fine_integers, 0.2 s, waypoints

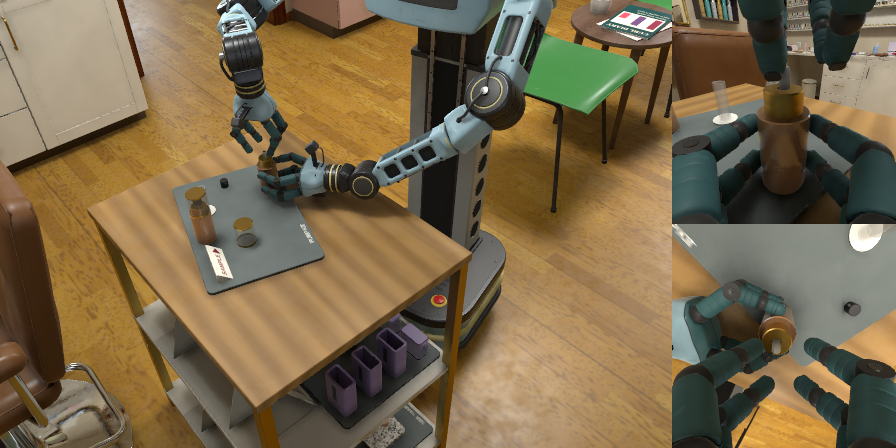R 477 -162 904, -8 -2 -100, 31 -95 0, 33, tips 18 -25 131, 19 25 131, -19 16 129, -19 -16 128. L 484 -147 830, 35 -93 -9, -94 -35 0, 35, tips 19 25 131, 19 -26 131, -19 -26 131, -19 25 131. Base. Camera 1267 643 1647, -59 -46 -66, -58 81 -5
47668,-16155,90403,30917,4899,-1331,3290,1823,-2452,13059,1857,2458,13087,-1857,1647,12853,-1857,-1639,12836,48360,-14698,82970,15447,-10723,14077,3463,1865,2494,13083,1857,-2589,13099,-1857,-2584,13090,-1857,2503,13088,0,0,0

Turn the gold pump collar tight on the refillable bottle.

52243,-19942,91331,29561,9894,-1298,3345,1854,-2477,13059,1857,2469,13075,-1857,2447,13053,-1857,-2439,13036,48385,-14726,82974,15468,-10704,14097,1959,1863,463,12442,1857,710,11626,-1857,649,11764,-1857,-617,11738,-1,0,0
